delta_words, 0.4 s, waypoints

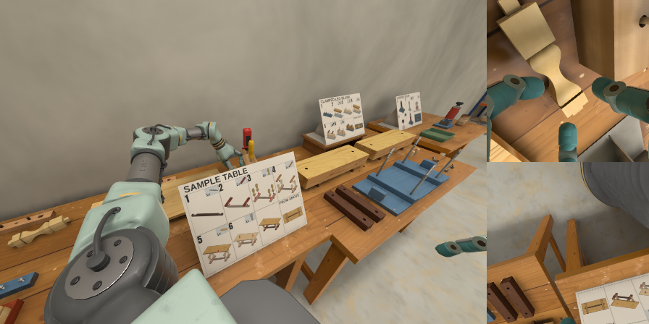R 328 257 48, 0 100 0, -92 0 39, 142, tips 0 -82 147, 71 41 147, -71 41 147. L -40 507 674, 46 89 4, 75 -41 52, 48, tips 0 32 146, 28 -16 147, -28 -16 147. Base. Head 45 35. Camera 583, 0 57 82, 100 0 0

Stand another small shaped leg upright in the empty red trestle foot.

R right 0i500500500m500500500 L down 60 away 1t500500500i500500500m499500500 B500500500
